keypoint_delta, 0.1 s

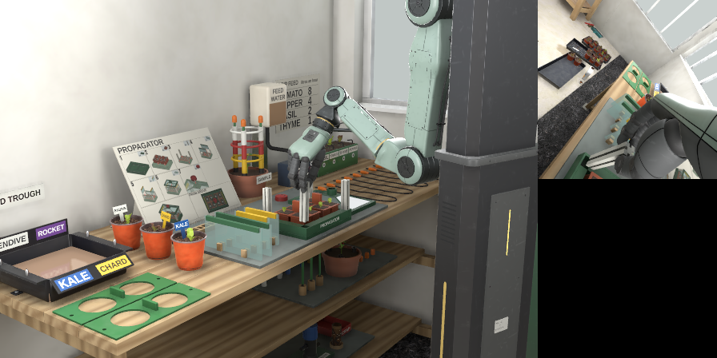R 96 508 1921, -15 98 15, -66 1 -75, 14, tips 19 38 148, 31 71 150, 8 71 150, -14 51 67. Camera 684, 0 25 97, 100 1 0

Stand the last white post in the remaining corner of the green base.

R499509500495500489514500511t502518494i498489496m499491496r500500500
